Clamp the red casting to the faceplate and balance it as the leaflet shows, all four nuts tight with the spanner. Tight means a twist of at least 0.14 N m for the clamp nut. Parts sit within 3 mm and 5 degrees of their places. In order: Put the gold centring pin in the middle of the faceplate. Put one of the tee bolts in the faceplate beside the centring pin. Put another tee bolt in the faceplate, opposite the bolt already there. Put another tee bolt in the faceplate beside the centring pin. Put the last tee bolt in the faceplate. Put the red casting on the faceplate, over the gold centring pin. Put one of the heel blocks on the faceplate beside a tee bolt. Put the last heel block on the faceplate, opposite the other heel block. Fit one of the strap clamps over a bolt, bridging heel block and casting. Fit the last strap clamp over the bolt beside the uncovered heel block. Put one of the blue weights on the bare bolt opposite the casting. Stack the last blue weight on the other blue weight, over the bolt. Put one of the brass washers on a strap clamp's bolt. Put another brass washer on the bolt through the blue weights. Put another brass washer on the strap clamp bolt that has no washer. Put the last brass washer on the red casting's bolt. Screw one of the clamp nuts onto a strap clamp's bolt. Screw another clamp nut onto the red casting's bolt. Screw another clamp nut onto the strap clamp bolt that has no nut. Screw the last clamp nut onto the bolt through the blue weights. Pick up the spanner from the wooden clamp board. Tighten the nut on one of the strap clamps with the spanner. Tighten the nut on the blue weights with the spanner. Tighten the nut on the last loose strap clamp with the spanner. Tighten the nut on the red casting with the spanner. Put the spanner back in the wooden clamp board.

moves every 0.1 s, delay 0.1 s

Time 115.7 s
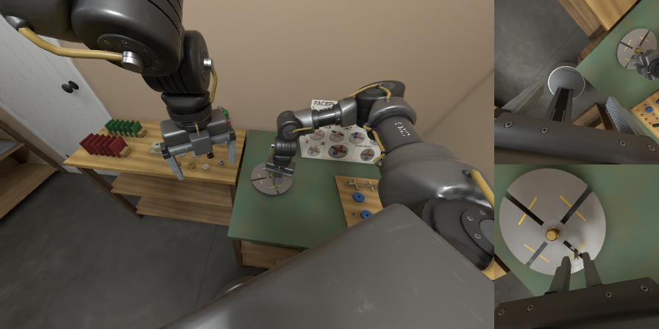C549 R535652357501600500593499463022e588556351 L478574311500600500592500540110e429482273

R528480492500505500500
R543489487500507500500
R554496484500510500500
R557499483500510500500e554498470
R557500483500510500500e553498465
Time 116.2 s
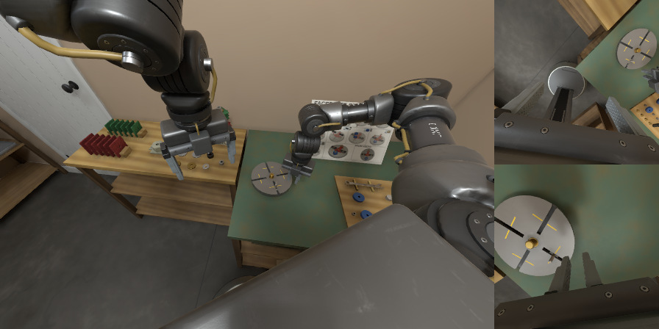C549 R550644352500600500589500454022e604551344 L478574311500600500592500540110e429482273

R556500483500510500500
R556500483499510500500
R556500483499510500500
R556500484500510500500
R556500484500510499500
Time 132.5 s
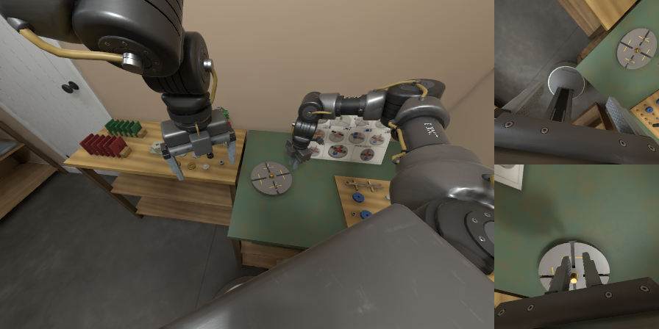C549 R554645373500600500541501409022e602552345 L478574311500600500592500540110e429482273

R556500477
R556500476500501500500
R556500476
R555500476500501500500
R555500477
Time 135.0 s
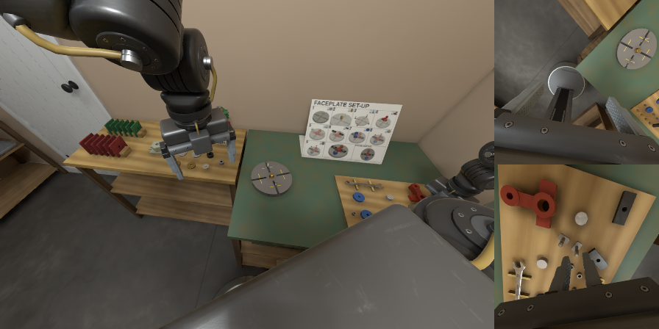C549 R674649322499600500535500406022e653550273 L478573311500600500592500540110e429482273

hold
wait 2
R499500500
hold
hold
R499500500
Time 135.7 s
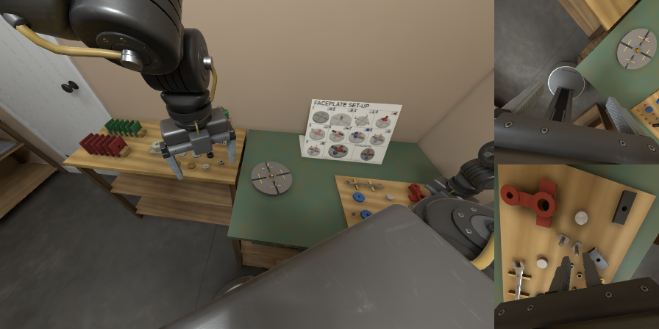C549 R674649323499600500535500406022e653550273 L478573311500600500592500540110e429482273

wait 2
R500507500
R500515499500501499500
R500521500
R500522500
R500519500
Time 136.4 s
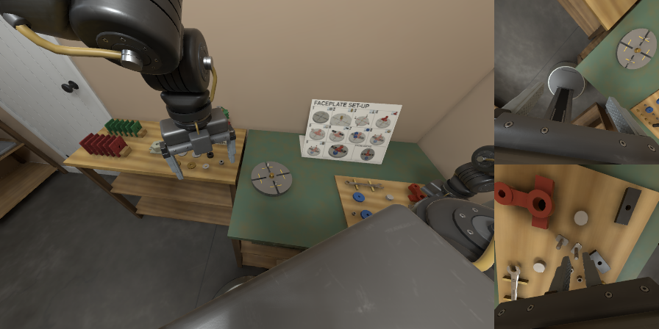C549 R674654323500600500535500406022e653552275 L478573311500600500592500540110e429482273

R500513500
R500507500
hold
hold
hold
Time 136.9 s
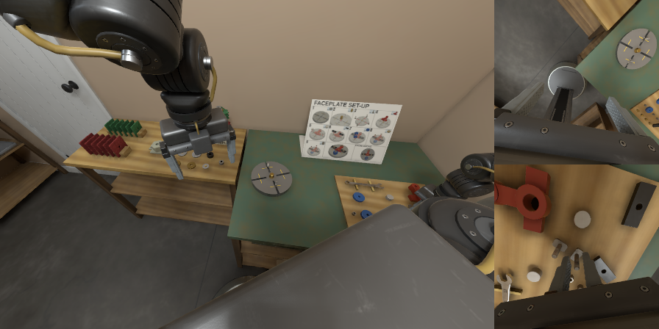C549 R674660323500600500534500406022e652553278 L478573311500600500592500540110e429482273

R499499500500500500478
hold
hold
hold
hold
hold
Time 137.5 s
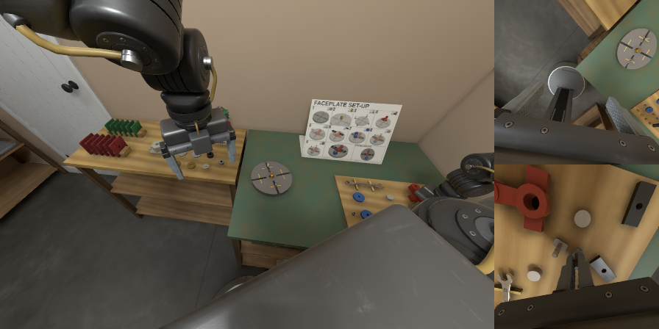C549 R674660323500600500534500406007e652553278 L478573311500600500592500540110e429482273

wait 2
R500489499
R500477499501499500500
R500467499e503491483
R498463500e502491486 Le499500500
R491464502499499500500e502491489
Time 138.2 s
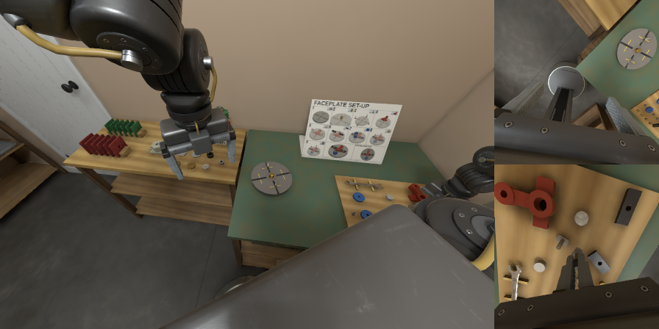C549 R674651322500600501535501406007e653551273 L478573311500600500592500540110e429482273

R482470504499498500500e500487494 Le500500500
R464482509500496501500e499488499
R450494512500494501500e499493504
R440499514500492500500e499501508
R439500514500492500500
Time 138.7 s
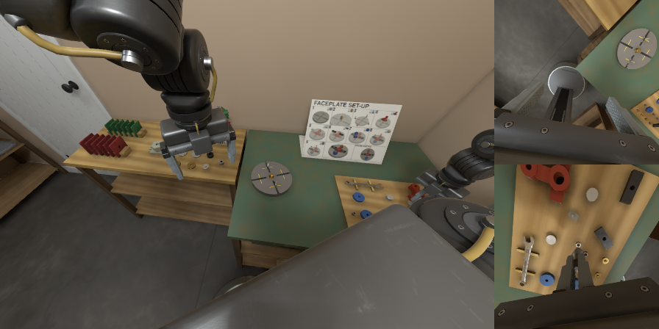C549 R659641326500600500541500409007e653546271 L478573311500600500592500540110e429482273

R440500514500493501500
R441500515500493501500
R441500514500493501500
R440500514500493500500
R440499514500493500500
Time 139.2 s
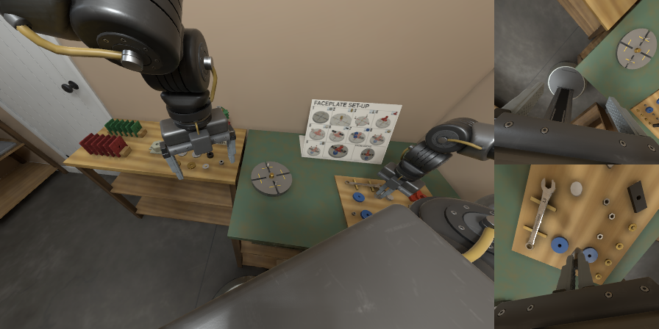C549 R629641333500600501552501415007e651548280 L478573311500600500592500540110e429482273

R439499514499493500500
R439500514499493500500
R441500514500493500500
R440500514500492501500
R441500514500492501500e471508550
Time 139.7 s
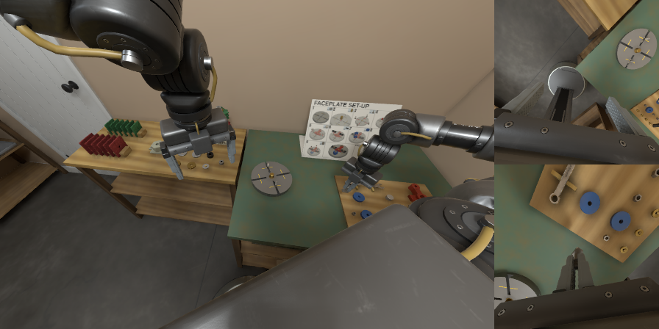C549 R599641340501600500562500422007e644552302 L478573311500600500592500540110e429482273

R439500514500493501500e465507552
R440499514500493500500e460502552
R440500514500493500500e455496551
R440499514500493500500e451487549
R441499514500493500500e447484545
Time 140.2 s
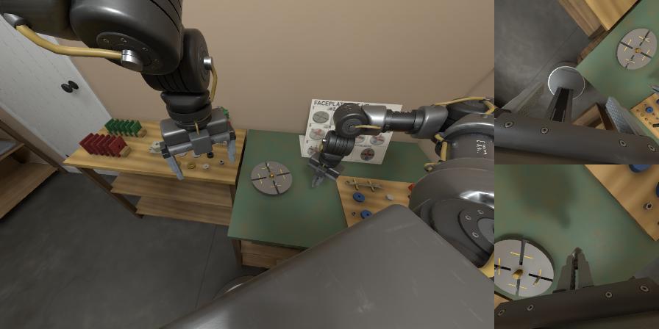C549 R570641347500600500572500430007e626554327 L478573311500600500592500540110e429482273

R441499514500493500500e444482541
R440499514500492501500e441485535
R440500514500492501500e439490530
R441500514500493500500
R440499514500493500500
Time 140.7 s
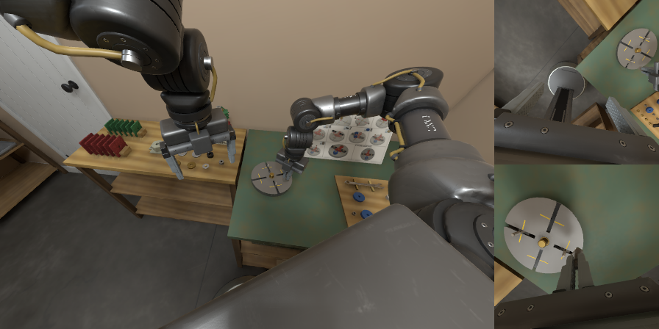C549 R540641355500600500580500440007e598547347 L478573311500600500592500540110e429482273

R440500514500493500500
R441501514501493501500
R443507513501494501500
R447517512501494501500
R461531509500496500500e455518502
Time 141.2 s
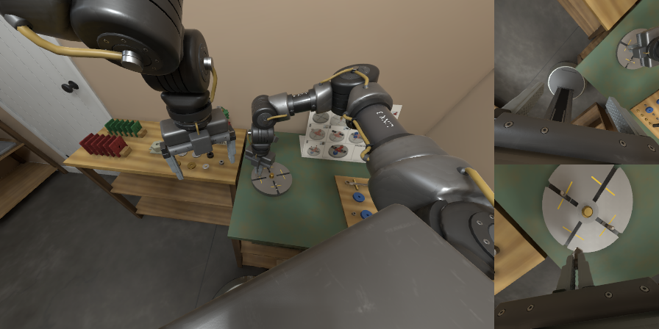C549 R511643362500600500586500449007e569548355 L478573311500600500592500540110e429482273

R476540506e469529500
R490538503
R498529500
R501515500
R501506499
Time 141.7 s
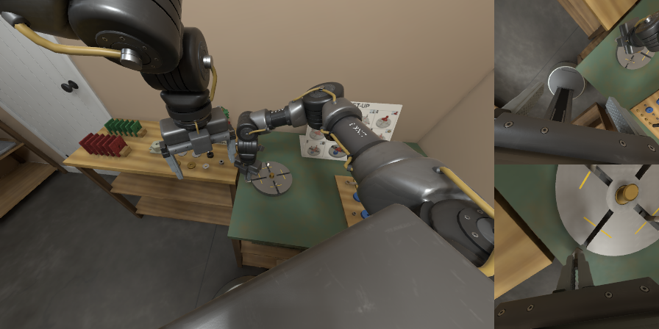C549 R502658364500600500588500452007e555559355 L478573311500600500592500540110e429482273

hold
hold
hold
R501499500
R503499500
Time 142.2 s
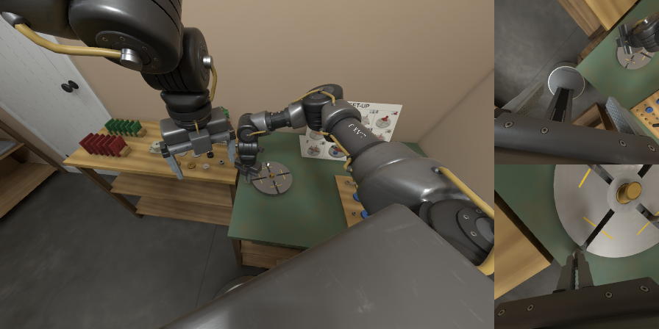C549 R502659364500600500588500452007e555560355 L478573311500600500592500540110e429482273

R503499501
R504500501
hold
R503501500
R502501500
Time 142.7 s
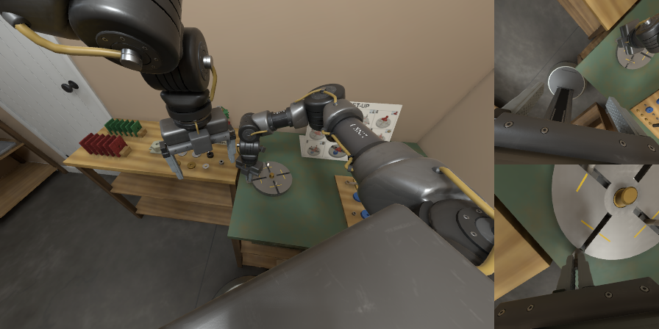C549 R504659364500600500588500452007e556560355 L478573311500600500592500540110e429482273

R501501500
R500502500
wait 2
R501502500
hold
R502502500
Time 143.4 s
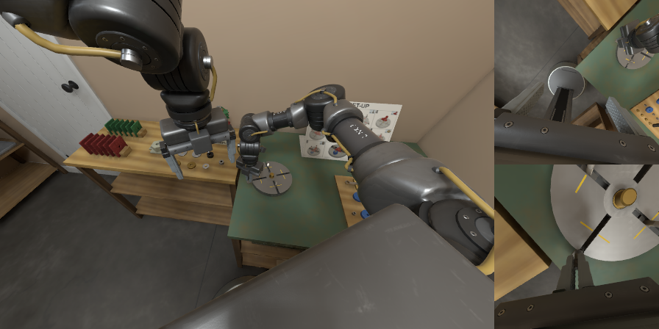C549 R504660364500600500588500452007e556561355 L478573311500600500592500540110e429482273

R504501500
R505501501
R506501501
R506501501
R506501501
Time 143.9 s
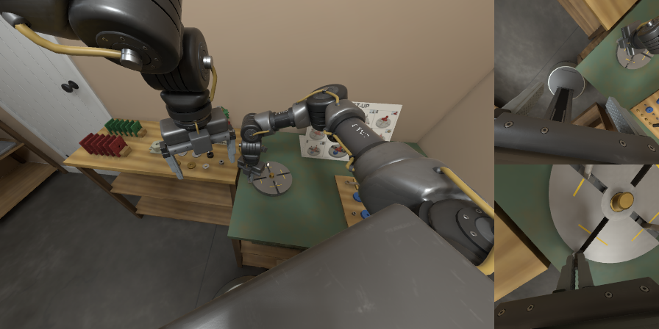C549 R506659365500600500588500452007e558560355 L478573311500600500592500540110e429482273

R506501501
R506501502
R506501502
R506501501
R506501501
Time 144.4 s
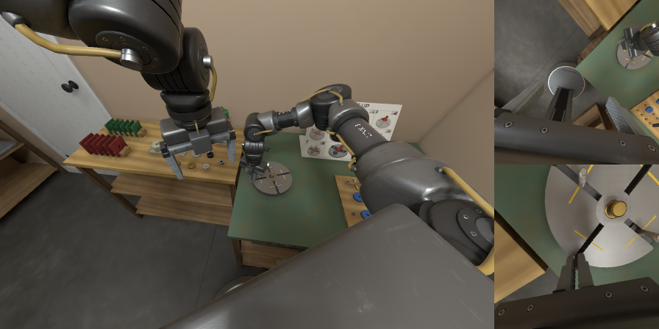C549 R508659365500600500588500452007e560560355 L478573311500600500592500540110e429482273

R507501501
R507501501
R506501501
R506501501
R506501501
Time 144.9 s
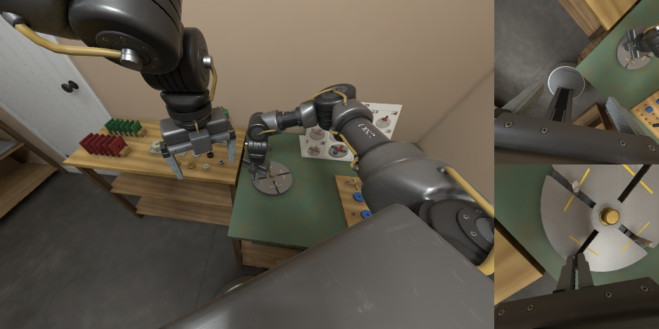C549 R511659366500600500588500452007e563560355 L478573311500600500592500540110e429482273

R506501501
R506501502
R506501502
R506501501
R506501501
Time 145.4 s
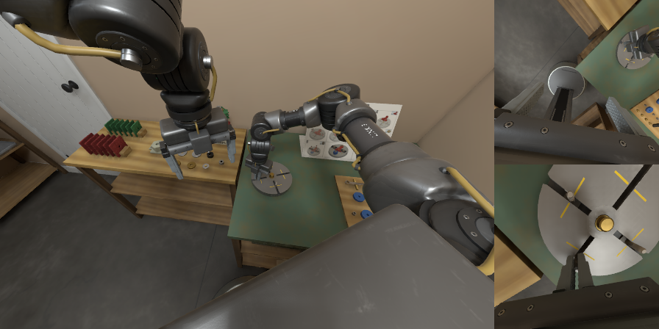C549 R514659367500600500588500452007e566560355 L478573311500600500592500540110e429482273

R506501501
R506500501
R505500501
hold
R501501500500500500515
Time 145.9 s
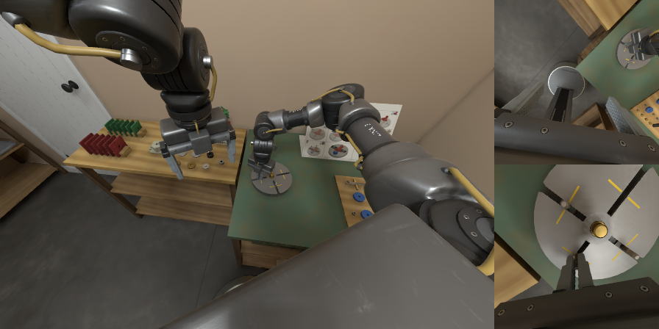C549 R517659367500600500588500452007e568560355 L478573311500600500592500540110e429482273

hold
hold
hold
hold
R500499500
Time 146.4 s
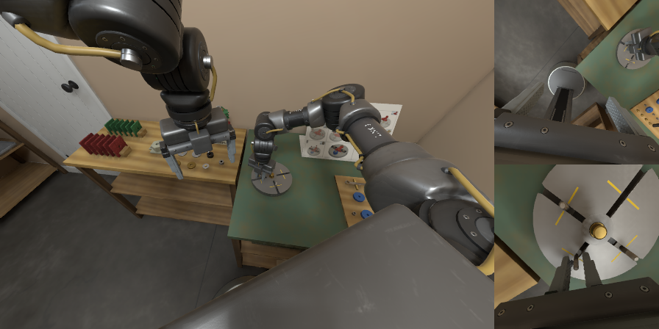C549 R517660367500600500588500452022e568560354 L478573311500600500592500540110e429482273

hold
hold
hold
R500493500
R500486500
R500479500
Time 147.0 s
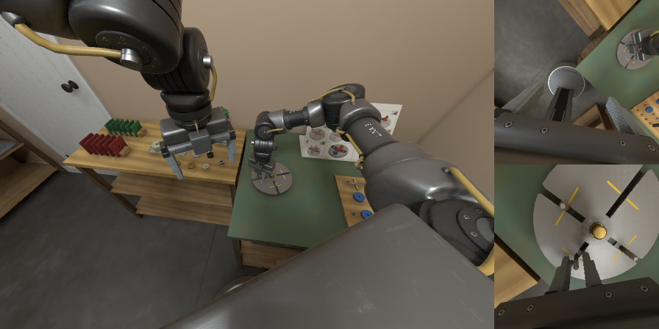C549 R517659367500600500588500452022e569559354 L478573311500600500592500540110e429482273

R501476499
R504472499500501500500
R512473497500503499500e513480499
R528479494500506500500e530484495
R543489490500509500500e544490492
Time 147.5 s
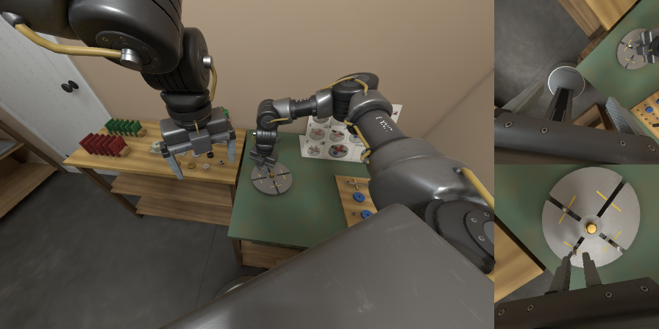C549 R519647367500600500587500450022e573552354 L478573311500600500592500540110e429482273

R554496487500511500500
R557499487500512500500
R557500487499512500500
R556500487499512500500
R557500487500512499500
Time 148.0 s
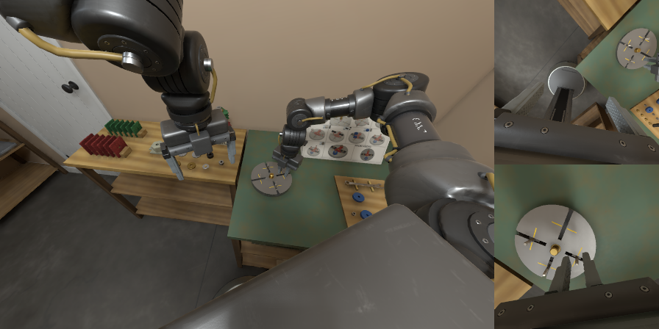C549 R544645361500600500576501435022e597550347 L478574311500600500592500540110e428482273

R557500487500512499500
R557500487500512500500
R557500487500512500500
R556500487500512500500
R556500487500512500500
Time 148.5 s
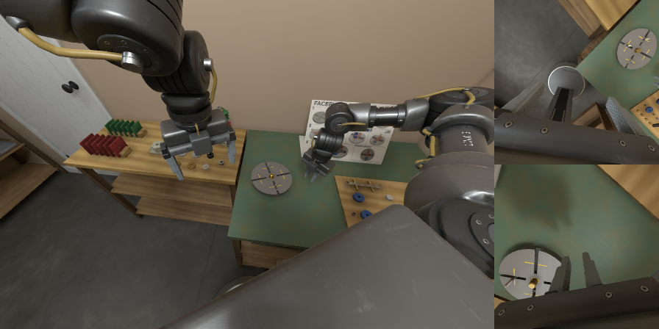C549 R572645355500600500561500421022e622552331 L478574311500600500592500540110e428482273

R556499487500512500500
R557499487500512499500
R557500486500512499500
R557500486500512500500
R557500487500512500500e521505456
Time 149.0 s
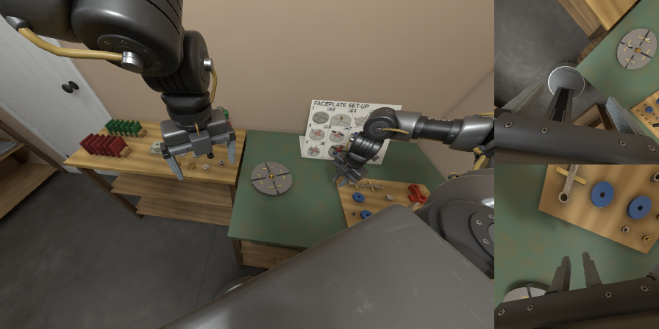C549 R600645348500600500544500410022e640553309 L478574311500600500592500540110e429482273

R557500488500512500500e518508459
R556500487500512500500e515506463
R556500486500512499500e512499468
R557500487500512499500e510493474
R557500487500512499500
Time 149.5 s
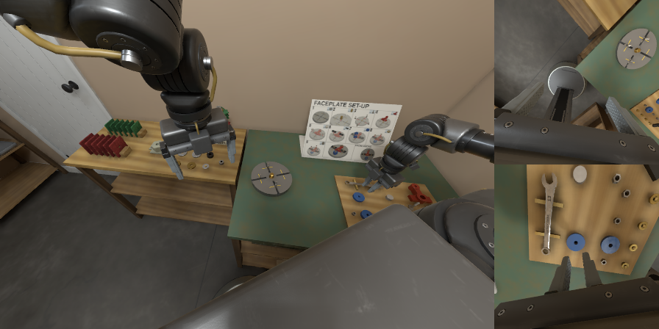C549 R626644342499600500526500404022e649554289 L478573311500600500592500540110e429482273

R557500487500512500500e506492480
R556499487500512500500e505492485
R557499487500512499500
R556500488500512499500
R554501488500512499500
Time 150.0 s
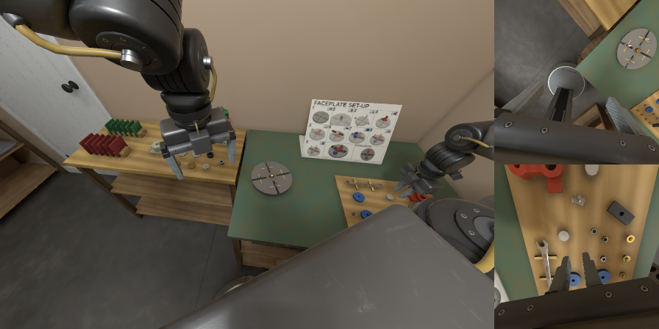C549 R654644336499600500506500400022e652551280 L478573311500600500592500540110e429482273

R550502489500511499500
R536508492500508499500
R520514496500505500500
R508512498
hold
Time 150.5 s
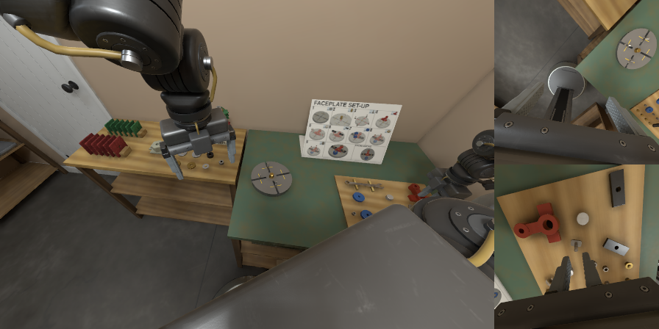C549 R677647331500600500488500401022e651551282 L478573311500600500592500540110e428482273

hold
hold
hold
R500508500
R499516500
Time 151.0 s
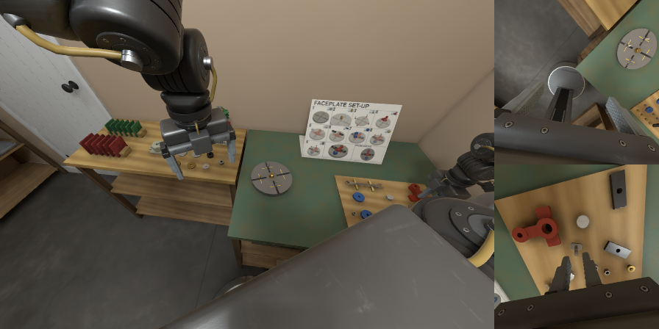C549 R678648331500600500487500401022e651551283 L478573311500600500592500540110e429482273

R499521500501500499500
R500522500
R500519500
R500513500500500500500
R499507500
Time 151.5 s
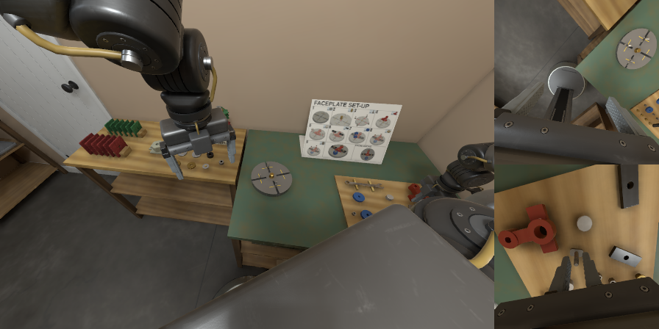C549 R678658331501600500487500401022e650553287 L478573311500600500592500540110e429482273

hold
hold
R500499499
R500499499500500500478
hold
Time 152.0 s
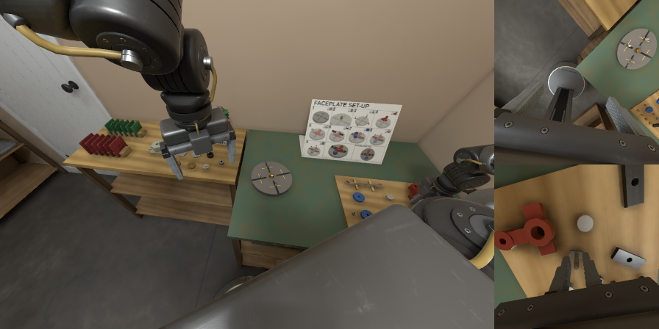C549 R678660331500600500487500401022e650554288 L478573311500600500592500540110e429482273

hold
hold
hold
hold
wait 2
R500486500e503500492
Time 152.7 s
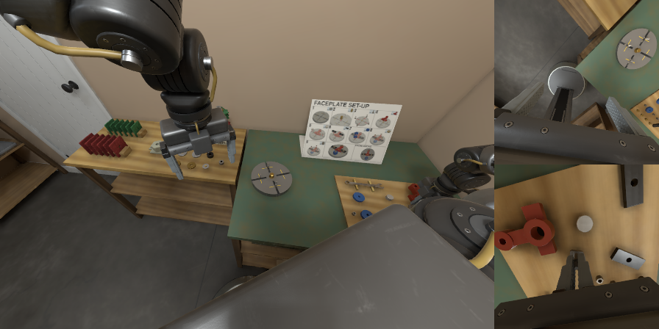C549 R678660330500600500487500401007e650554288 L478573311500600500592500540110e429482273

R499473501
R492467503500502501500
R483471505500504501500
R467482512500507500500
R454493518500509500500
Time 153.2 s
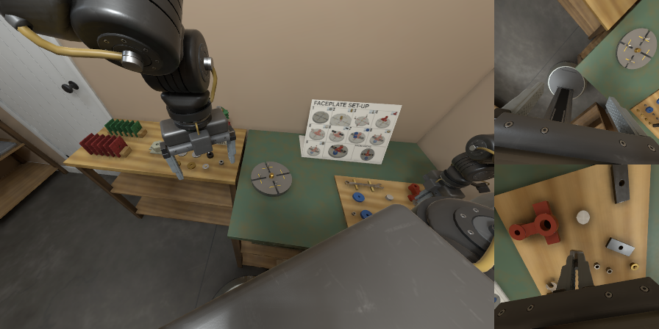C549 R675649332500600501484500401007e651552282 L478573311500600500592500540110e429482273

R446499522499511500500
R445500522499512500500
R444500522500512501500
R445499521500511501500
R444499521500511501500
